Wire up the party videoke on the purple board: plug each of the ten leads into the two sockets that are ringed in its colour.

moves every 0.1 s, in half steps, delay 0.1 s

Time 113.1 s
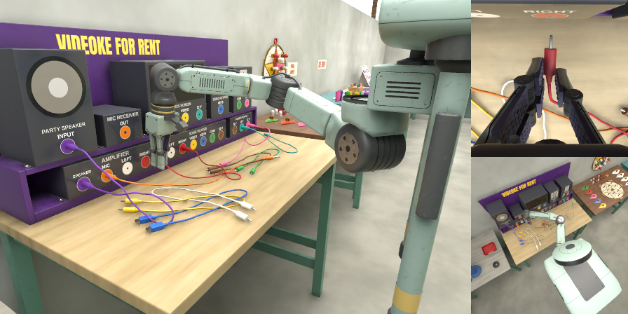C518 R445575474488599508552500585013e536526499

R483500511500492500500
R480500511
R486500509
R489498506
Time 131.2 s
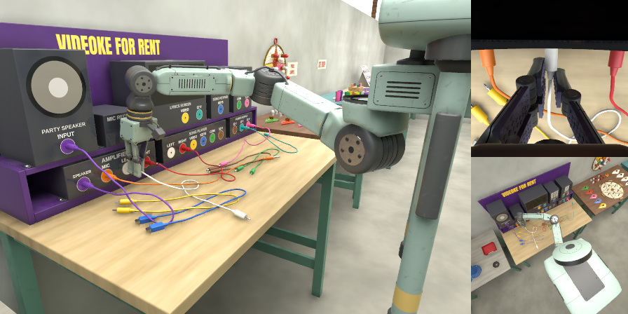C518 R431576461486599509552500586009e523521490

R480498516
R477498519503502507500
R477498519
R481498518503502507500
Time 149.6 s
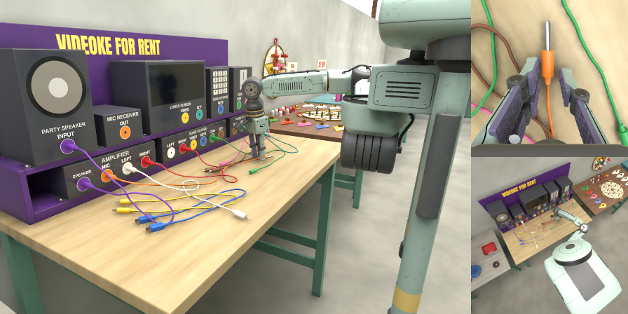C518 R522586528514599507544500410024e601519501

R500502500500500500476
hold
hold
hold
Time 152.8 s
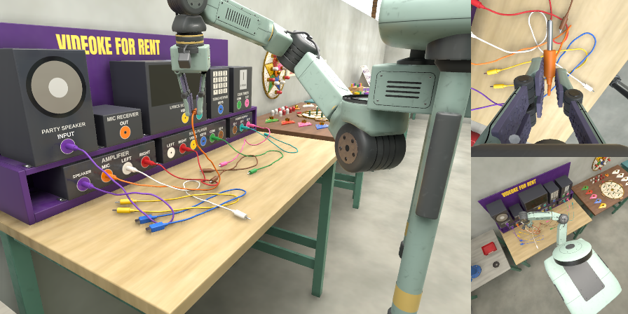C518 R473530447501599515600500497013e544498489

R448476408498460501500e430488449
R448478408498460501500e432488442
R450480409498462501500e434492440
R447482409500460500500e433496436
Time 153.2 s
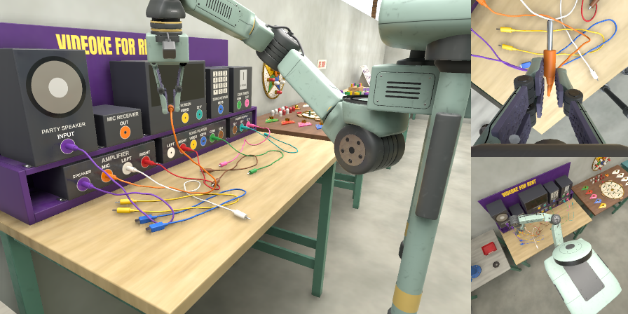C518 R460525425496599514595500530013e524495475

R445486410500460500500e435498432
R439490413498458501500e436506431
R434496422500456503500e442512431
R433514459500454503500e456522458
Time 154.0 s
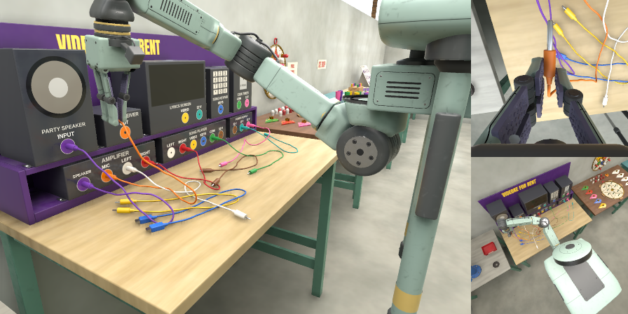C518 R438531415489599509561500579013e509503465

R496544603500482500500e532536572
R501542600500488500500e534532565
R503540598500492500500e539524558
R504540600e544516552
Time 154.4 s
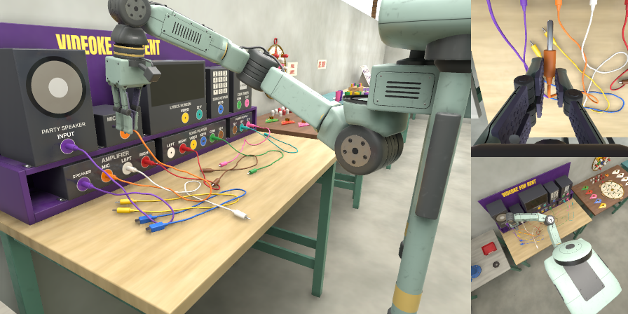C518 R438540437488599507552501585013e516510479

R505540601e543518547
R505536591e536522541
R502530573
R500518544
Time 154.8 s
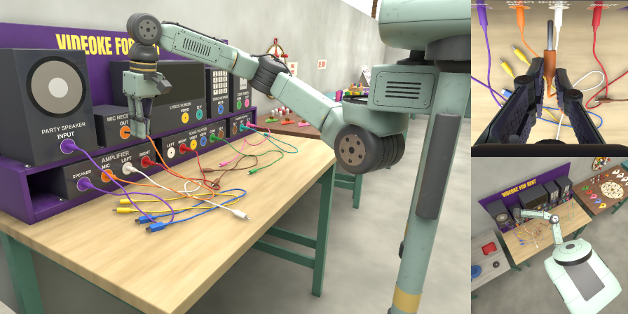C518 R439547456488599506552501586013e524515488

R501508517
hold
hold
R498498501
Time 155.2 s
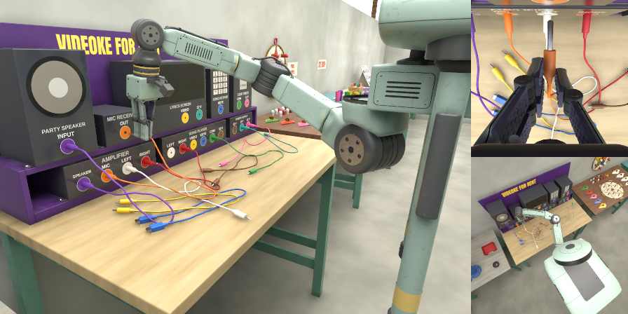C518 R439549458488599507552500585013e525515489

R489498506
R482500509500498500500
R482500509
R486500509501498502500
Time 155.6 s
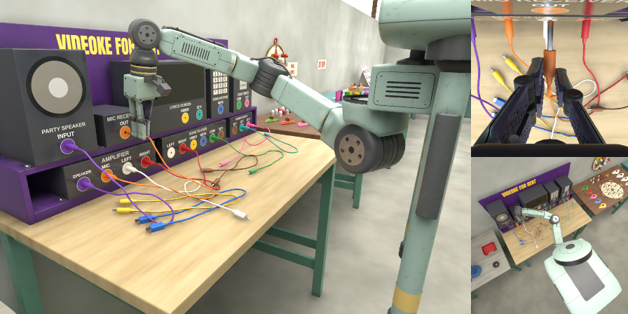C518 R436549460488599507551500586013e524516488

R489498506
R491500505
R494500505
R495500504
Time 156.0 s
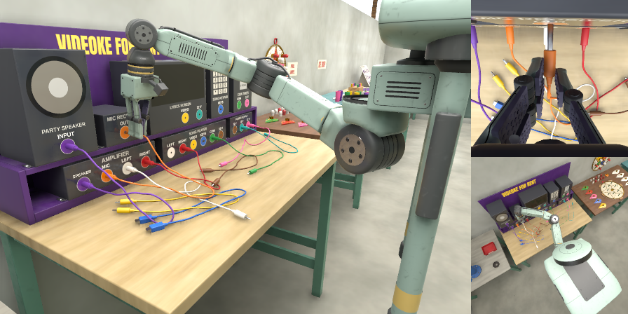C518 R434548461488599507551500586013e522516487

hold
hold
hold
R489500506503500503500
R479500512505500506500
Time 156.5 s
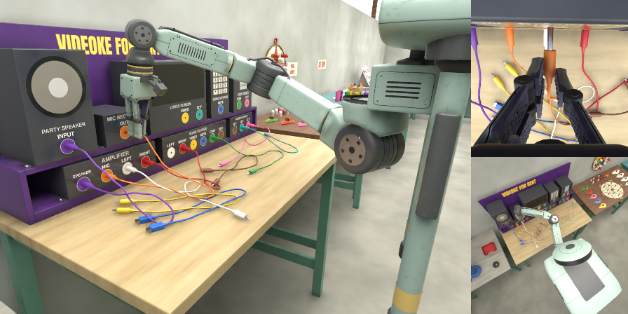C518 R434548461487599507551500586013e522516487

R473500517503500507500e495496494
R470500520503500507500e495496494
R472498520
R477500516
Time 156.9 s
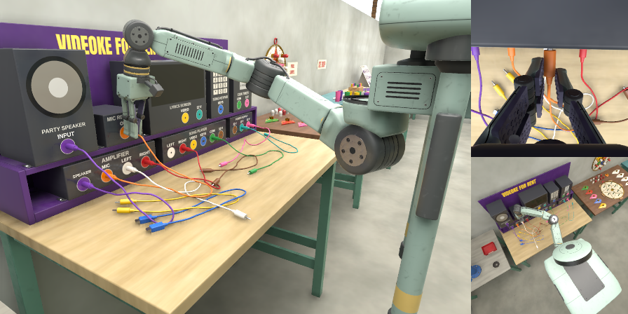C518 R429548464485598509551500586013e520516485

R483500514503502507500
hold
hold
hold
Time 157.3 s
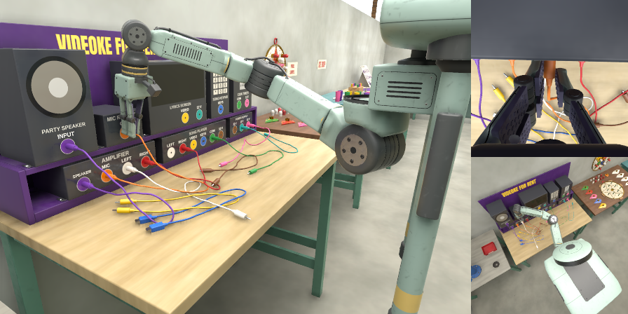C518 R428548465484598509550500586013e520516485

R494500505503500503500
R500500500501500502500
R502500499
R502500499500502500500
hold
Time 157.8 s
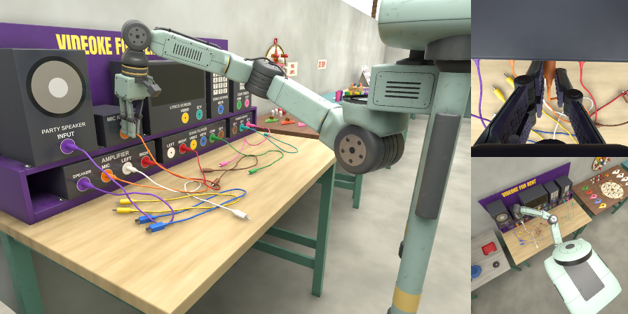C518 R428548465484598510551500586013e520516486

hold
R503500500500500500525
hold
hold
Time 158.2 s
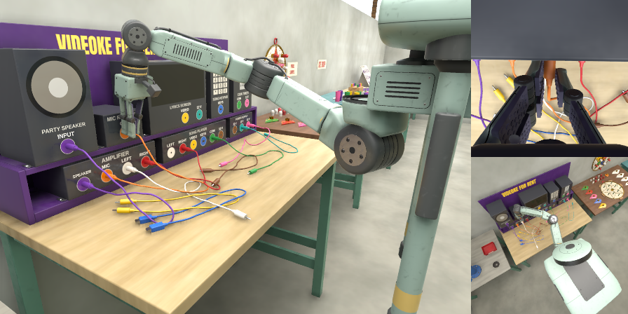C518 R429548465484598510551500586014e520516486

hold
hold
hold
R502494499
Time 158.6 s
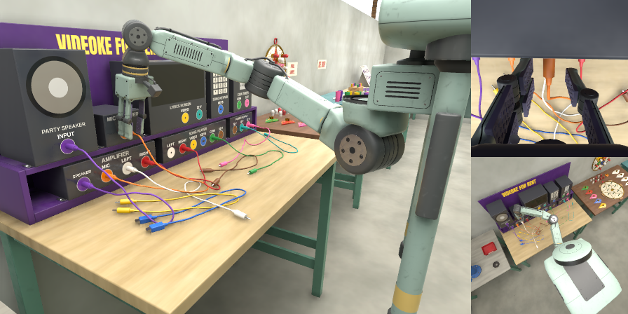C518 R429548465484598510551500586038e520516486

R512470490500498500500
R526444479500492500500
R543430460499476498500e522466498
R557432443499458498500e525468503
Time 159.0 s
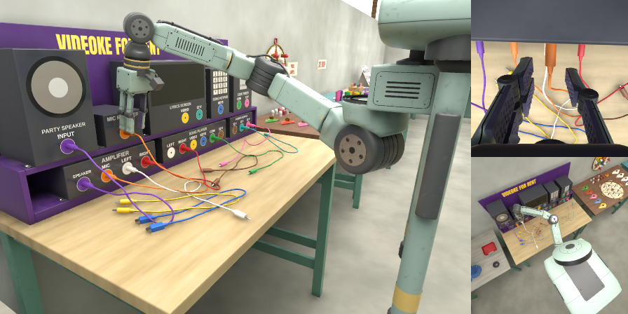C518 R433540461484598509547500588038e523511485

R569452429499446498500e527484511
R575478424499442496500e524500517
R568522432499448496500e517524525
R556554445499458496500e513540528
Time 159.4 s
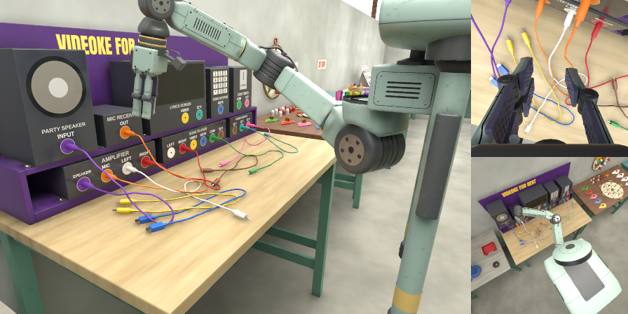C518 R447532447483598502510500599038e528511489

R535568467499472496500e510540525
R514560486499488498500
R503538495
hold
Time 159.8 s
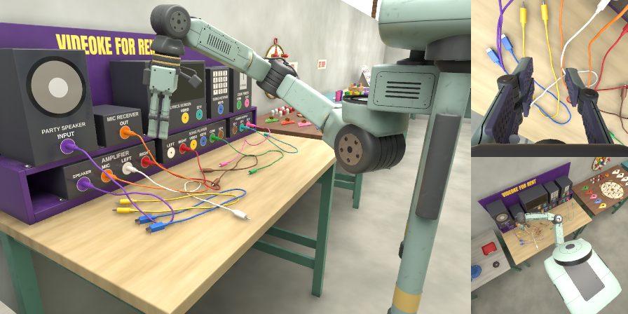C518 R454544441484599500494499600038e530517493

hold
hold
hold
B500497500
B501491500
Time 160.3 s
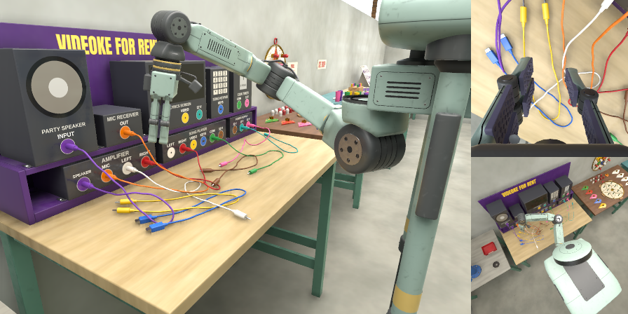C518 R454545440484599499494500600038e529518493

B502485500
B503479500
B503474500
B503469500
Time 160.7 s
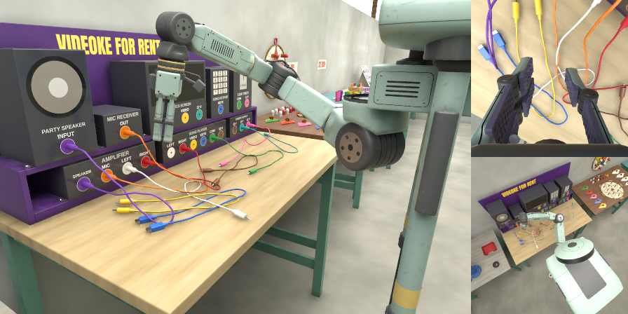C518 R456545447484599499494500600038e533518501

B503466500
B504462500
B505460500
B505459499
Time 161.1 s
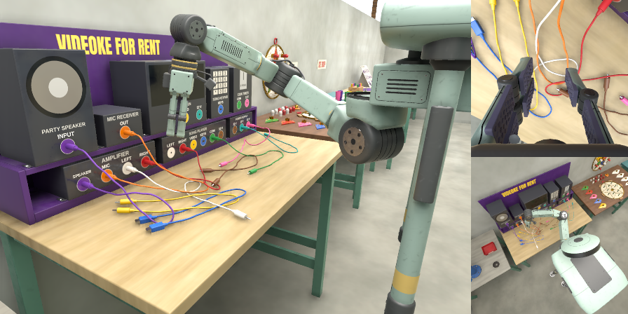C518 R463545461484599499494500600038e540518515

B505458499
R500500500 B504458500
B504459500
B504462500
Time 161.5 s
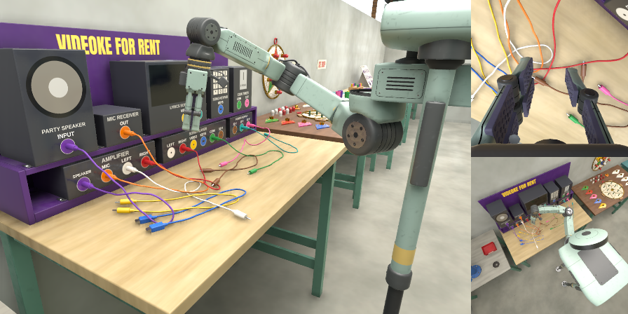C518 R470545478484599499494500600038e547518532

B504464500
B504468500
B503473500
B502479500
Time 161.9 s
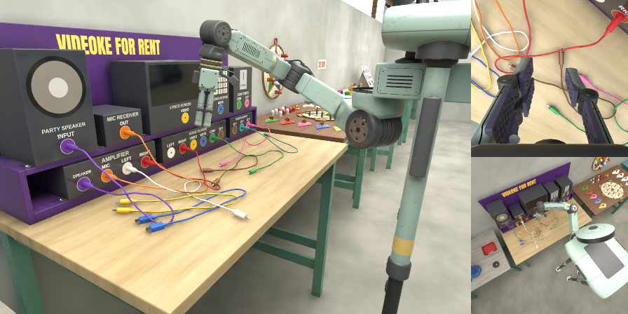C518 R477545491484599499494500600038e553518545

B502484500
B501490500
hold
hold
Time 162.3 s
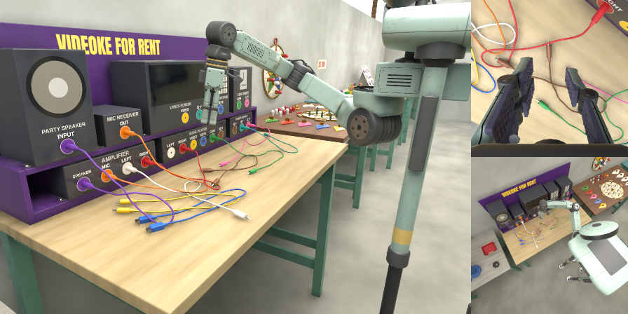C518 R479545497484599499494500600038e555518549

hold
hold
hold
hold
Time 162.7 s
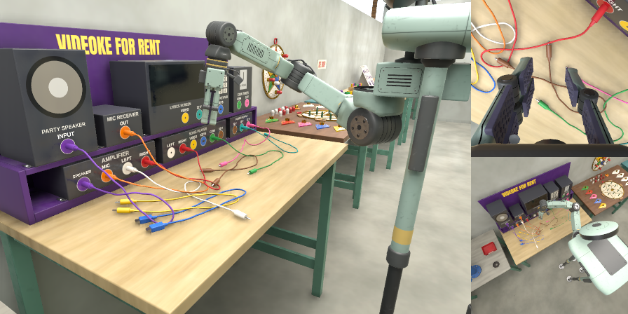C518 R479545496484599499494500600038e555518549

hold
R501532502500496500500
R503566500500494500500
R503592500500490500500e506550521
R503596500500490500500e508550519
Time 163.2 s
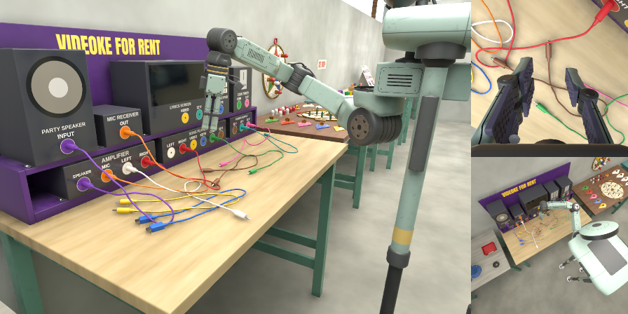C518 R479552496484599499492500600038e556522551

R503584500500492500500e507544515
R501562502e506534511
R500534500500498500500e501520504
Re503506503
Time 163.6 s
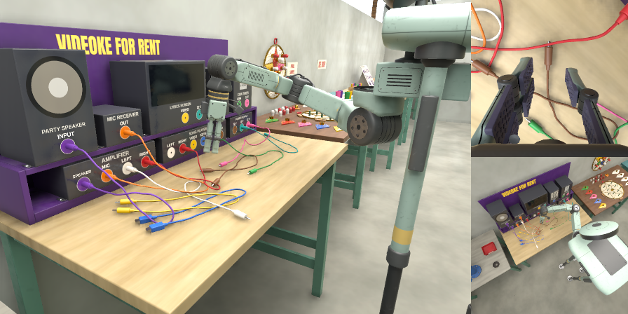C518 R480570497484599498486500599038e557531554

hold
hold
R504522499498502501492
R507546499498506504500
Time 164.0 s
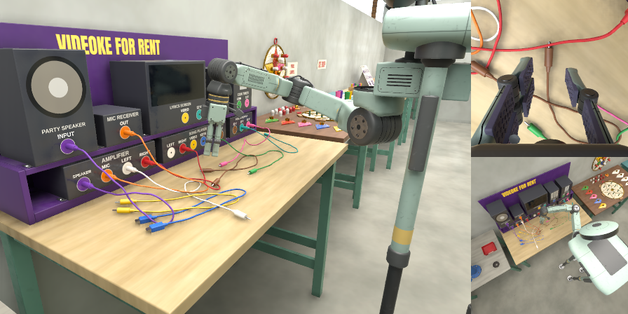C518 R480571496484599498486500599038e557532554

R507560499498508504500
R506558498500506503500
R503544497e508516506
R500530500
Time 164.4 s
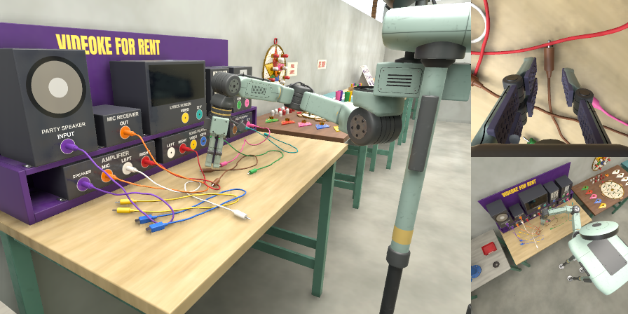C518 R481584496482598498490500600030e559539556

R501516502
hold
hold
R500502500500500500470
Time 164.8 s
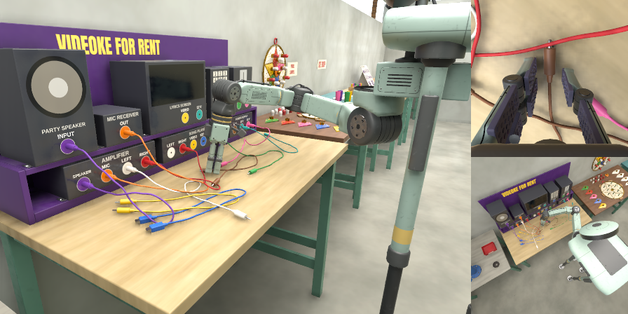C518 R481586496481598498490500600030e560540557

hold
hold
hold
hold
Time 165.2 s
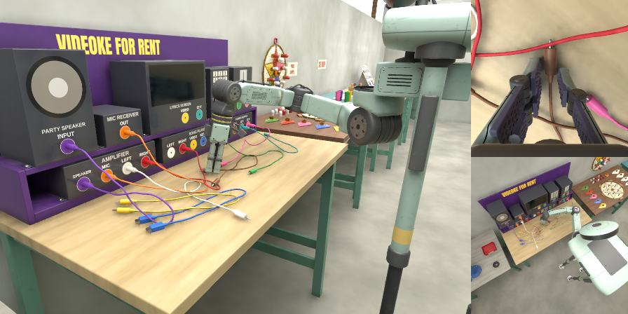C518 R481586496481598497490501600014e560540557

hold
hold
hold
R506490501
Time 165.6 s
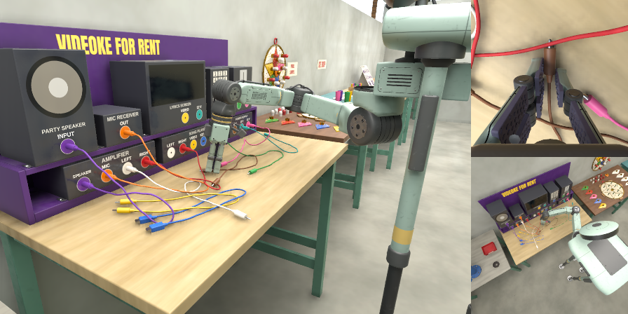C518 R481586496481598498490501600013e560540557

R517472502
R520452502
R511440501
R503452500
